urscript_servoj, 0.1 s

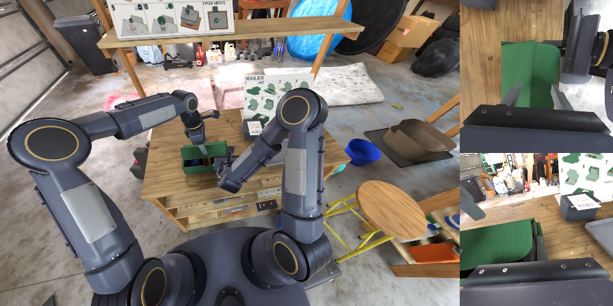R joints -11 46 17 131 -139 74 150, 497 -87 987, 91 -9 -41, -13 -99 -7, 2. L joints -5 43 33 80 -32 71 -49, 499 4 1056, -1 -17 -99, -100 7 0, 62. Torso joints 554. Base. Head -12 52. Camera 48 -15 1561, 61 -12 -79, -20 -98 0
servoj([-0.1989, 0.8049, 0.3008, 2.2903, -2.4262, 1.2920, 2.6193]) # right
rq_move(251) # right
servoj([-0.0958, 0.7550, 0.5685, 1.4015, -0.5600, 1.2373, -0.8593]) # left
rq_move(112) # left
set_torso([0.554])
set_base([0.000, 0.000, 0.0000])
set_head([-0.2017, 0.9018])

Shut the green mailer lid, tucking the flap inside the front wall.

servoj([-0.2005, 0.8098, 0.2993, 2.2903, -2.4308, 1.3017, 2.6245]) # right
rq_move(209) # right
servoj([-0.0889, 0.7614, 0.5618, 1.4189, -0.5673, 1.2097, -0.8550]) # left
set_base([0.000, 0.000, -0.0001])
